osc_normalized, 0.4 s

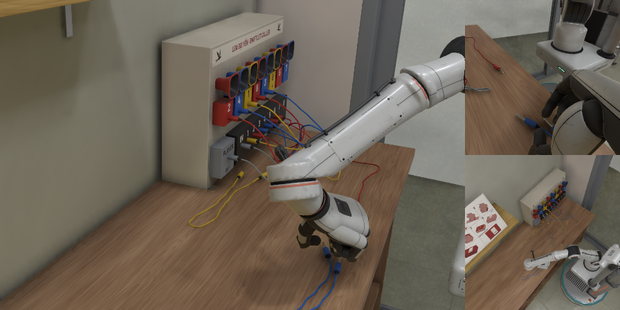R 437 294 45, 29 -37 -88, -79 -61 0, 11, tips 25 44 155, 25 90 157, 9 62 105, -14 58 94, -31 55 85. Base. Camera 166 1379 684, 39 -84 -37, -90 -43 4

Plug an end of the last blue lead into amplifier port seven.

[-0.009, -0.171, -0.198, 0.096, 0.064, -0.090, 0.84, 0.000, 0.000, 0.000, 0.000, 0.000, 0.000, 0.000, 0.000, 0.000, 0.000, 0.000, 0.000, 0.000, 0.000, 0.000, 0.000, 0.000, 0.000]
